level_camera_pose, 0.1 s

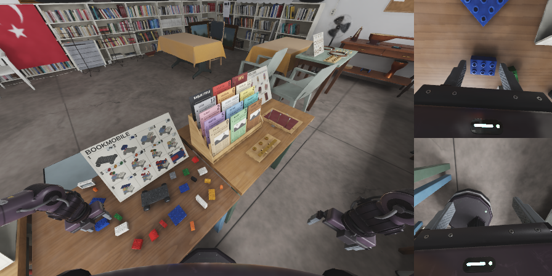R 450 612 103, 0 100 -1, 77 0 -63, 110. L -468 691 155, 0 100 -1, 78 0 63, 62. Base. Head 0 46. Camera 717, 0 72 70, 100 0 0
R613653276500600499577500437110 L383673289500600499578500563062 B500500500 E500500

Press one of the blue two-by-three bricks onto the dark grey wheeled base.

L383675289500600500578500563062 E501501
